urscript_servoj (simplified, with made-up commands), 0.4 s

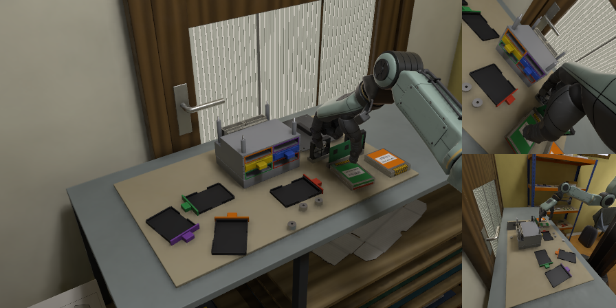R joints 3 14 93 13 -70 -32, 669 27 99, 7 -10 -99, 90 45 1, 50, tips 19 9 149, 19 103 150, 8 53 90, -14 48 80. Torso joints 828. Base. Camera -113 491 654, 82 -22 -53, -29 -95 -6
servoj([0.0440, 0.2438, 1.6147, 0.2255, -1.2268, -0.5535])
rq_move(144)
set_thumb([0.019, 0.009, 0.149])
set_index([0.019, 0.103, 0.150])
set_middle([0.008, 0.053, 0.090])
set_ring([-0.014, 0.048, 0.080])
set_torso([0.828])
set_base([0.000, 0.000, 0.0000])

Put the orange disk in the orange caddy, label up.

servoj([0.2133, 0.2921, 1.4964, 0.5009, -1.2900, -1.1920])
set_base([0.000, 0.000, 0.0001])
